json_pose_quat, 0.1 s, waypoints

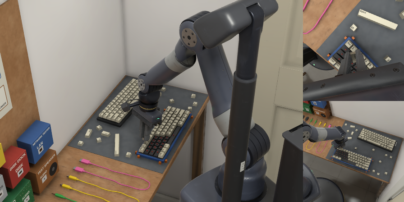R 444 120 71, -1 14 -99, 99 11 0, 14. Base. Camera -745 835 1252, 68 -43 -59, -54 -84 -2
{"arm": {"position": [0.444, 0.120, 0.071], "rotation": [0.051, -0.666, -0.743, -0.048], "gripper": 0.014}, "base": [0.000, 0.000, 0.000]}

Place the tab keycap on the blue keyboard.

{"arm": {"position": [0.421, 0.129, 0.066], "rotation": [0.058, -0.527, -0.847, -0.038], "gripper": 0.010}}
